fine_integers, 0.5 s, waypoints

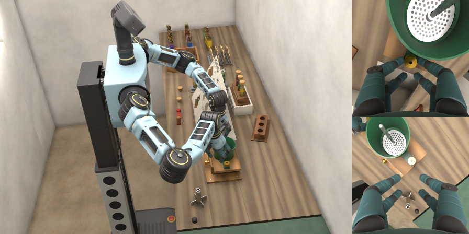R 383 -170 987, 14 15 -98, 72 -69 0, 36, tips 18 -26 131, 19 26 131, -19 26 131, -19 -26 131. L 417 53 900, 0 0 -100, -91 -40 0, 24, tips 19 21 131, 19 -20 131, -19 -14 131, -19 15 131. Base. Camera 211 -1458 2175, 1 80 -60, 99 -7 -8
38281,-17049,98738,-28027,-11906,-2900,3629,1838,-2632,13097,1857,2617,13111,-1857,2567,13119,-1857,-2607,13067,41735,5263,89975,-26302,17126,28,2422,1860,2067,13078,1857,-1974,13119,-1857,-1407,13076,-1857,1468,13100,0,0,0

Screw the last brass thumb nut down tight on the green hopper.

38271,-17046,98743,-28032,-11908,-2902,3581,1837,-2643,13095,1857,2568,13105,-1857,2612,13099,-1857,-2644,13074,42072,5334,89995,-24407,19755,-79,416,1871,731,12609,1857,36,12368,-1857,292,12368,-1857,-159,12325,-10,-3,4
